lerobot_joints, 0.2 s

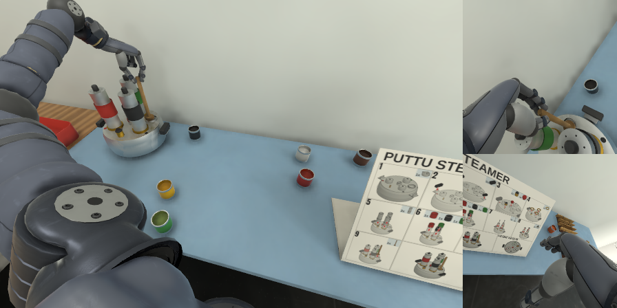R joints 98 88 -72 119 -96 81 -149, 451 -400 265, 0 0 -100, 100 0 0, 96, tips 15 -12 123, 21 106 124, 4 106 125, -13 107 122, -28 104 102. L joints 54 95 -32 59 102 -79 -33, 401 723 262, 1 -2 -100, -100 -1 -1, 6, tips 15 -35 124, 23 -57 126, 6 -55 126, -10 -42 58, -22 -42 52. Torso joints 627. Base. Head 40 45. Camera 112 52 540, 54 45 -71, 64 -77 0
{"right_j1.pos": 98.1, "right_j2.pos": 88.4, "right_j3.pos": -72.1, "right_j4.pos": 118.7, "right_j5.pos": -96.0, "right_j6.pos": 80.8, "right_j7.pos": -149.4, "right_grip.pos": 100, "right_thumb_x.pos": 15.0, "right_thumb_y.pos": -12.0, "right_thumb_z.pos": 123.1, "right_index_x.pos": 21.1, "right_index_y.pos": 105.6, "right_index_z.pos": 124.2, "right_middle_x.pos": 4.0, "right_middle_y.pos": 106.3, "right_middle_z.pos": 125.3, "right_ring_x.pos": -12.5, "right_ring_y.pos": 106.7, "right_ring_z.pos": 121.6, "right_little_x.pos": -28.1, "right_little_y.pos": 104.4, "right_little_z.pos": 102.2, "left_j1.pos": 54.5, "left_j2.pos": 94.5, "left_j3.pos": -32.2, "left_j4.pos": 59.4, "left_j5.pos": 102.2, "left_j6.pos": -79.3, "left_j7.pos": -32.6, "left_grip.pos": 6, "left_thumb_x.pos": 15.2, "left_thumb_y.pos": -35.1, "left_thumb_z.pos": 124.2, "left_index_x.pos": 23.4, "left_index_y.pos": -56.7, "left_index_z.pos": 125.7, "left_middle_x.pos": 6.0, "left_middle_y.pos": -55.2, "left_middle_z.pos": 125.6, "left_ring_x.pos": -9.7, "left_ring_y.pos": -42.3, "left_ring_z.pos": 57.5, "left_little_x.pos": -21.6, "left_little_y.pos": -41.5, "left_little_z.pos": 51.9, "t1.pos": 626.5, "forward.pos": 0.0, "left.pos": 0.0, "turn_left.pos": 0.0, "pan.pos": 40.0, "tilt.pos": 45.1}

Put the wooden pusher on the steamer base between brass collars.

{"right_j1.pos": 98.1, "right_j2.pos": 88.2, "right_j3.pos": -72.1, "right_j4.pos": 118.7, "right_j5.pos": -96.1, "right_j6.pos": 80.9, "right_j7.pos": -149.2, "right_grip.pos": 100, "right_thumb_x.pos": 14.9, "right_thumb_y.pos": -12.0, "right_thumb_z.pos": 123.1, "right_index_x.pos": 21.1, "right_index_y.pos": 105.6, "right_index_z.pos": 124.3, "right_middle_x.pos": 3.9, "right_middle_y.pos": 106.3, "right_middle_z.pos": 125.3, "right_ring_x.pos": -12.6, "right_ring_y.pos": 106.7, "right_ring_z.pos": 121.6, "right_little_x.pos": -28.2, "right_little_y.pos": 104.3, "right_little_z.pos": 102.2, "left_j1.pos": 54.0, "left_j2.pos": 94.8, "left_j3.pos": -33.5, "left_j4.pos": 59.3, "left_j5.pos": 103.4, "left_j6.pos": -78.1, "left_j7.pos": -33.0, "left_grip.pos": 0, "left_thumb_x.pos": 14.8, "left_thumb_y.pos": -42.7, "left_thumb_z.pos": 121.9, "left_index_x.pos": 22.7, "left_index_y.pos": -52.4, "left_index_z.pos": 124.2, "left_middle_x.pos": 5.9, "left_middle_y.pos": -50.7, "left_middle_z.pos": 123.8, "left_ring_x.pos": -10.2, "left_ring_y.pos": -42.4, "left_ring_z.pos": 56.9, "left_little_x.pos": -21.1, "left_little_y.pos": -41.1, "left_little_z.pos": 52.3, "t1.pos": 626.4, "forward.pos": 0.0, "left.pos": -0.1, "turn_left.pos": 0.0, "pan.pos": 39.9, "tilt.pos": 45.1}
